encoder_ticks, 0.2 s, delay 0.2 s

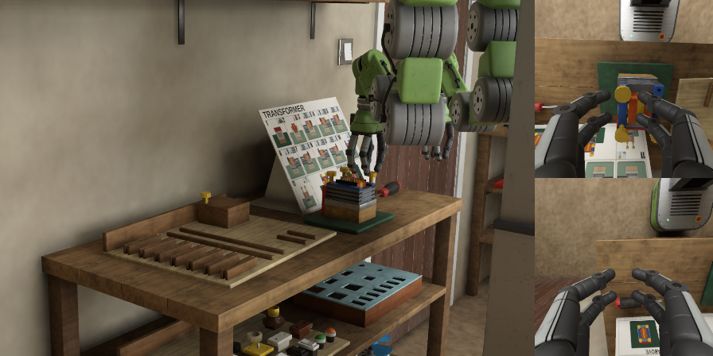R joints 51 -22 83 53 62 -151 -78, 332 -504 135, 0 0 -100, 0 100 0, 22, tips 18 -19 147, 18 19 147, -18 19 147, -18 -19 146. L joints -52 5 79 20 47 -131 9, 385 -188 140, 0 0 -100, 0 100 0, 36, tips 19 26 146, 18 -26 147, -18 -25 146, -18 26 146. Torso joints 766. Base. Camera -513 1476 536, 57 -79 -22, -81 -59 2
2623,1795,2996,2648,2755,335,1158,22,18,-19,147,18,19,147,-18,19,147,-18,-19,146,1459,2101,2951,2276,2586,558,2152,36,19,26,146,18,-26,147,-18,-25,146,-18,26,146,766,0,0,2048

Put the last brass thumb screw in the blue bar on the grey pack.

2623,1795,2996,2648,2755,335,1158,23,18,-20,146,18,20,147,-18,19,147,-18,-19,147,1460,2108,2972,2260,2601,536,2165,36,19,26,146,18,-26,146,-18,-26,146,-18,25,146,766,0,0,2048
